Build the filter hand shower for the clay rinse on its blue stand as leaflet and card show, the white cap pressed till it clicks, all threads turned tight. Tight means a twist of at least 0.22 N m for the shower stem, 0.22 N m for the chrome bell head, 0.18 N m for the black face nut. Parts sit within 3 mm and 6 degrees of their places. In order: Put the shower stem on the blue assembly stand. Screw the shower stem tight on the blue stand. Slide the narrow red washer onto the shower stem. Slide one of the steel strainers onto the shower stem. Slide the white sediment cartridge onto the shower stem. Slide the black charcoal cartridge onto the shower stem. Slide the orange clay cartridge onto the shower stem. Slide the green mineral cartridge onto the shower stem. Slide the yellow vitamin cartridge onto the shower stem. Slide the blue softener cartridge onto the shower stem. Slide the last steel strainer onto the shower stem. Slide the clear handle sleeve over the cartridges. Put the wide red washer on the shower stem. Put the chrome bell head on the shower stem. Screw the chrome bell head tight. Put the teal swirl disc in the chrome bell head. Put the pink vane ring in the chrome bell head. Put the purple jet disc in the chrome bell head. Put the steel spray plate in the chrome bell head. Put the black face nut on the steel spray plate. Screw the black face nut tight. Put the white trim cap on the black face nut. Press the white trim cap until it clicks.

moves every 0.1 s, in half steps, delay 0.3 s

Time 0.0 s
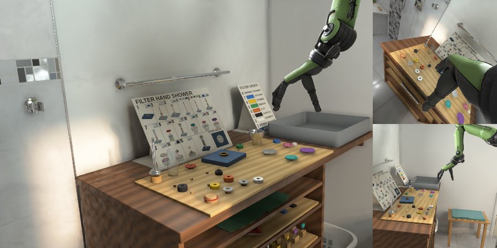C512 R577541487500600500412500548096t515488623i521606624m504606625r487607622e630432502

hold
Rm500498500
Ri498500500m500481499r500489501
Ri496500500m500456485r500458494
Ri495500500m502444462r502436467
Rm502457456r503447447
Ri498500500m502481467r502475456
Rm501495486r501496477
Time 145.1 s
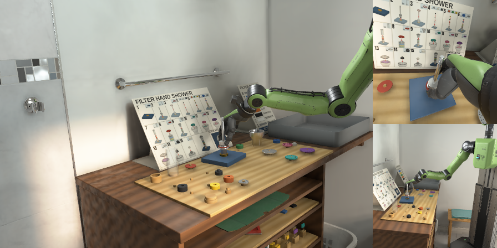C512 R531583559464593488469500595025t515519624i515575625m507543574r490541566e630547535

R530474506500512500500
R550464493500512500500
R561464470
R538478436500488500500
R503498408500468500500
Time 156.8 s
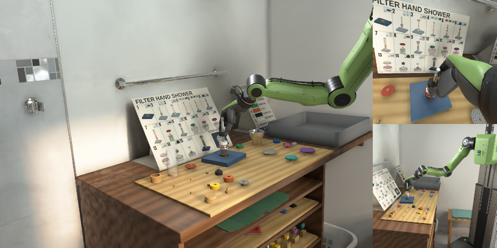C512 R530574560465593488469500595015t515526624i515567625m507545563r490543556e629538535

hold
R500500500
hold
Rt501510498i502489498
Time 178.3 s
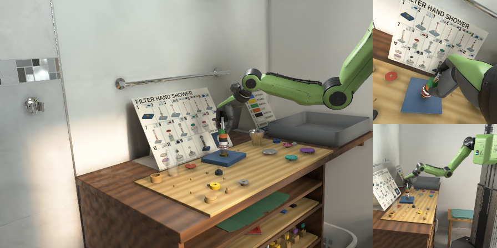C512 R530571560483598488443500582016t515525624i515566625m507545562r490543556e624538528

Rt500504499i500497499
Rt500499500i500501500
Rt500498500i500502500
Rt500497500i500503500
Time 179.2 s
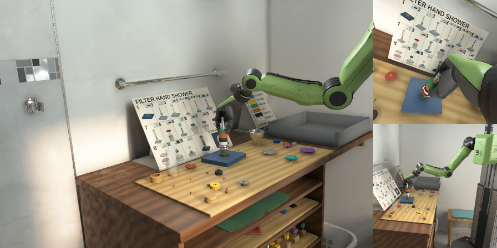C512 R530572560483598488443500582022t514521624i515571625m507545562r490543556e624538528

Rm499500506r500500504
Ri500501500
Rm500500502
Rm500500501r500500501
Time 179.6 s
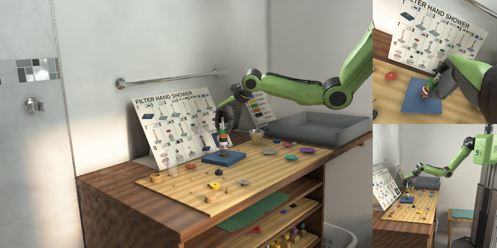C512 R530572560483598488443500582025t514519624i515574625m507544569r490540563e624538528

hold
R500496500t500498500i500502500m500500501
R500480500500502500500
R499458497t500498500
R496436480500498500500
R491430460500492500500
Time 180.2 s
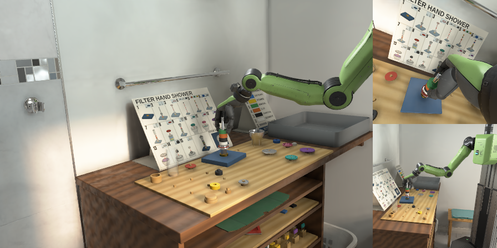C512 R531571560483598488443500582027t515518624i515576625m506543574r490540566e624538528

R485458426500478500500
R479494398500466500500
R474518385500460500500
R472524384500460500500
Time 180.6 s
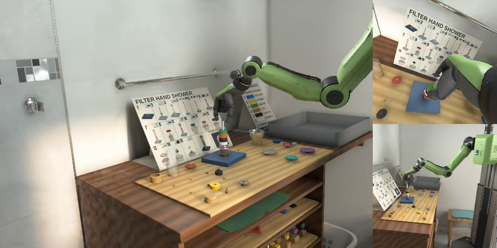C512 R529558554483598488440500580028t515517624i515577625m506544574r490540566e622537528

R472530384500460500500
R474534385500462500500
R476538386498464499500
R475544387500464500500
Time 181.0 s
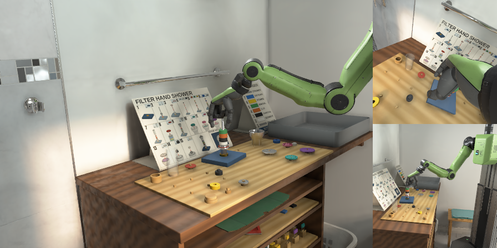C512 R524562531487598484420500560029t515517624i515577625m506544574r490540566e619540515

R475552392500466500500
R478562400500470500500
R483568421499478502500
R487572440499486502500
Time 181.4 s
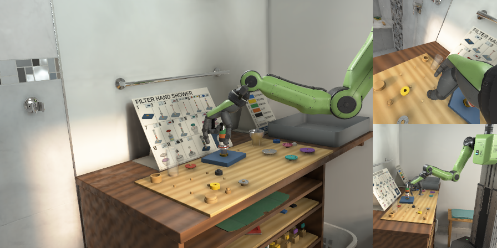C512 R519570508493598481407500537029t515517624i515577625m506544574r490540566e617542501

R493560465
R497542483500498500500
R500522496
R501508498500500500500
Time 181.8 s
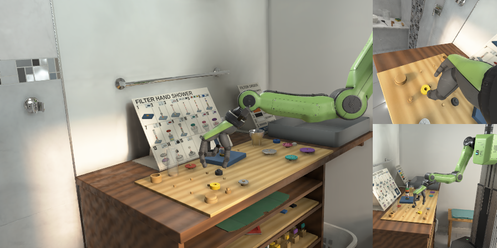C512 R516583494495598480403500524029t515517624i515577625m506544574r490540566e616541491

hold
hold
hold
R500516500
R502530501
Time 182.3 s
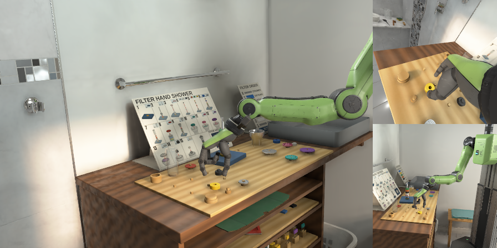C512 R516589491495598480403500522029t515517624i515577625m506544574r490540566e615541491

R501540503500502500500
R499538502
R500530500
R500518500
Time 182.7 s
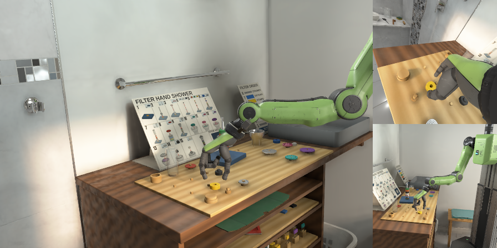C512 R516593491495598480403500523029t515517624i515577625m506544574r490540566e615541491

hold
R500502500
hold
hold
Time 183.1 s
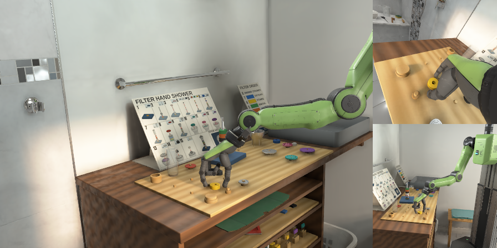C512 R516598492495598480403500523029t515517624i515577625m506544574r490540566e615541491

Rt500505500i500495500
hold
Rt500505500i500495500
Rt500504500i500495500
Rt500503500i500495500
Rt500503500i500495500
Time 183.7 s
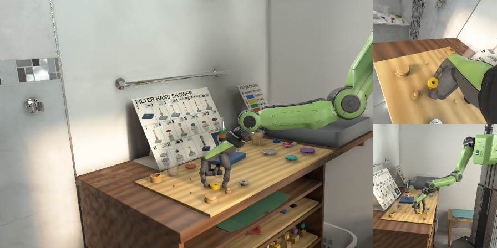C512 R516598492495598480403500524026t515519624i515575625m506544574r490540566e615541491

Rt500503500i500495500
Rt500504500i500495500
Rt500501500i500498500
Rt500505499i501493498m500500499r500500499
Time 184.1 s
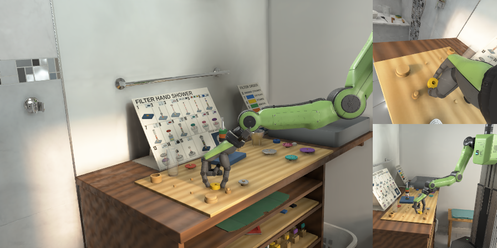C512 R516598492495598480403500524018t515524624i515569626m506543574r490540566e615541491

Rt501511497i502488496m500500497r500500497
Rt501514496i502486495
R501490503i501487496m500500497r500500497
R503472504t501515497m500500497r500500497
R505446516500504500500i502487497m500500497
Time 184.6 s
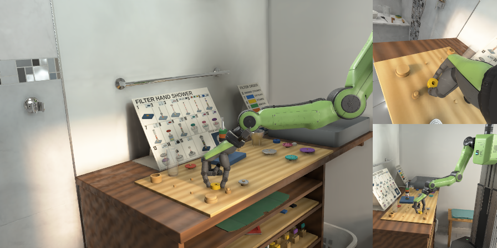C512 R516598492495598480403500524015t515525624i515566625m506544573r490540565e615541491

R510422534500508500500m500500497r500500497
R515410556500514500500
R522410573500520500500i502486496m500500497r500501497
R527418587500526500500
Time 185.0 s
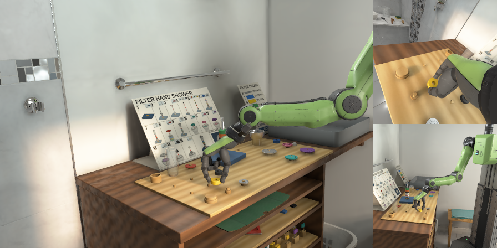C512 R517593493495598480403500524014t515525624i515566625m506544569r490540561e616542491

R528426594501528498500
R528432598501532498500m500500497r500501498
R527436600500534500500
R529442604500538500500
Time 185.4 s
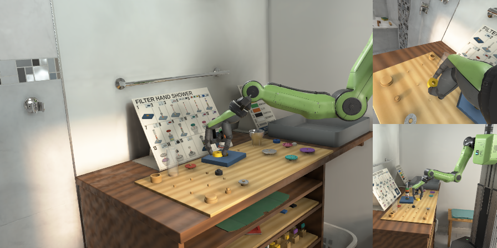C512 R521575507491598481407499537014t515526624i516567625m506544566r490541558e619543498

R532446607501540498500m500501499r500502499
R534450608501540498500
R533454610500542500500
R532466607500542500500
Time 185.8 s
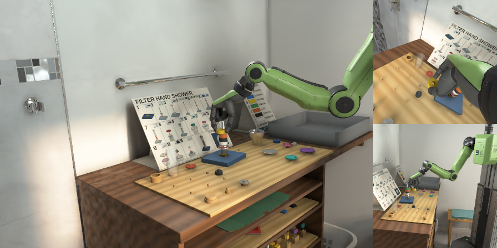C512 R526561528487598483419500559014t515526624i516567625m506544563r490542556e620542512

R529478604501540498500
R524496583501530498500
R516510553500518500500
R510516525500508500500
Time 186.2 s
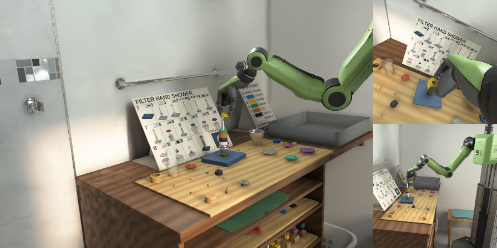C512 R532553547483598487437500578015t515526624i516567625m506545563r490544555e622538527

R504508511
R503502504
R502500501500500500500
hold
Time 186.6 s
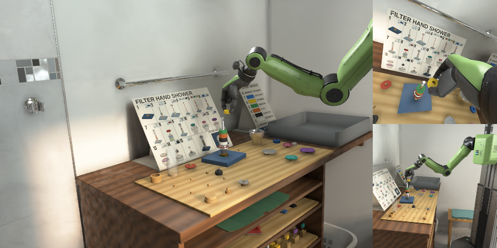C512 R536553562482598490453500588015t515526624i516567625m506545563r490544555e624536533

hold
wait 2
R489500495500496500500
R481502489500492500500
R474504485500490500500
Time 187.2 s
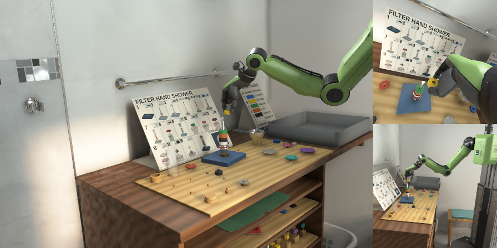C512 R536553563482598490454500589015t515526624i516567625m506545563r490544555e624536533

R474504485500490500500t502514496
R480504490500492500500
R490508493
R495510496
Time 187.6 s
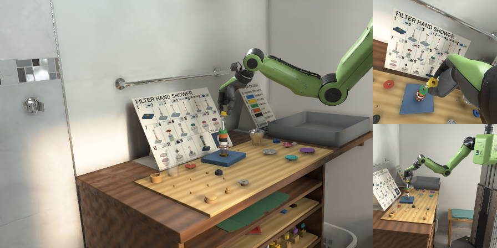C512 R532554561482598489449500586015t515526624i516567625m506545563r490544555e622535532

R498514499502498501500
R500524500502498501500
R500536500500498500500
R501546498500498500500
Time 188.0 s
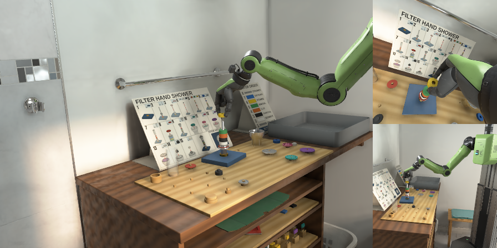C512 R530556559483598489446500584015t516526624i516567625m506545563r490544555e620535530

R500546500500496500500
R500538500
R500524500
R500512500
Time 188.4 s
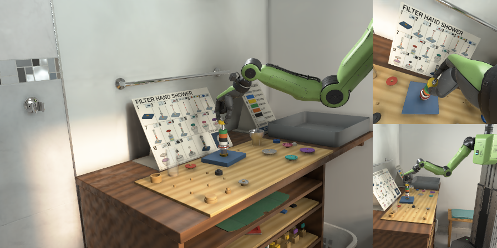C512 R530564559483598488445500583015t516526624i516567625m506545563r490544555e622537529

hold
hold
hold
Rt501507499i501493499
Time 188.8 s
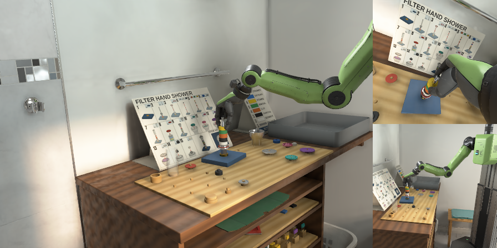C512 R530568560483598488444500583015t516526624i516567625m506545563r490544555e623538529

Rt499500500i500499500
Rt500498500i500501500
Rt500497500i500503500
Rt500497500i500504500
Rt500495500i500506500m500499503r500499502
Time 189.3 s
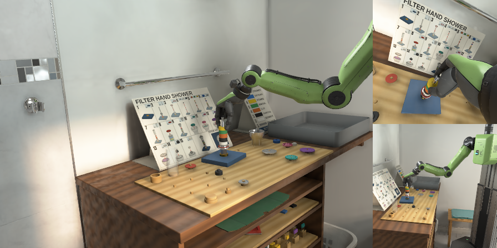C512 R530568560483598488444500583016t516525624i516568626m506545563r490544555e623538529

Rt500496500m500499506r500497506
Rr500497506
Rm500500506r500498507
Rm500500506r500499505
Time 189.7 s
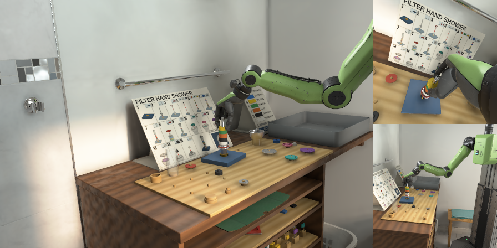C512 R530568560483598488444500583023t515521624i516573626m506544564r490543556e623538529

Rr500500504
R501500498m500500503
hold
Ri499500500
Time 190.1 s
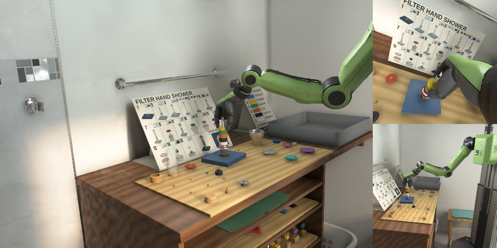C512 R530568560483598488444500583025t515519624i516574626m506543572r490540564e623538529

hold
R505492504500502500500t500497500i500503500
R516480512499508502500
R538476527498520504500i500502500
R564486547498532504500
R582502560497542505500
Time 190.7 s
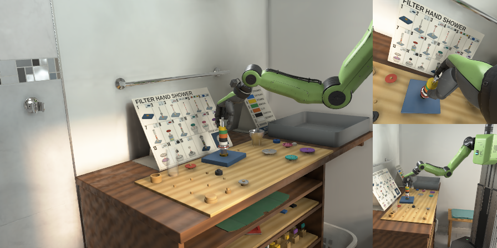C512 R531567560483598488445500583027t515518624i515576626m506543574r490540566e624538529

R590516566497546505500
R590524566497546505500
R588528566499544506500
R586530565499546506500
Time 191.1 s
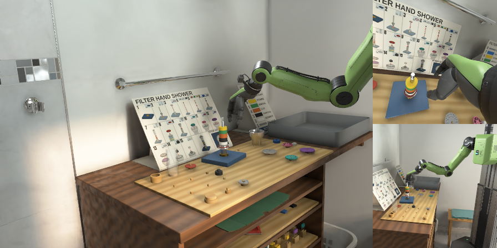C512 R545565570477597492467500594029t515516624i515577626m506543574r490540566e633538536

R586534565499546506500
R587536563501546507500
R585536562502546505500
R584538561502546505500
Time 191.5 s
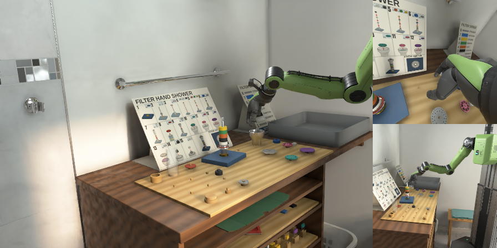C512 R560571582471596499495500600029t515516624i515577626m506543574r490540566e648537544

R582540560502546505500
R580540559503546504500
R574538554503542504500
R559534542503532504500
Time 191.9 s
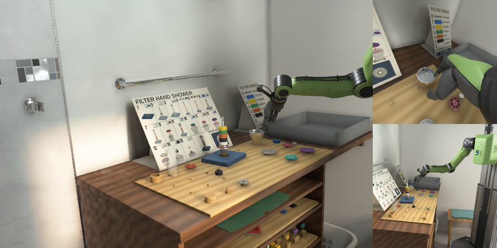C512 R580579597468594511532500595029t515516624i515577626m506543574r490540566e659533550

R541528529501520503500
R522516518502508501500
R510506507
hold
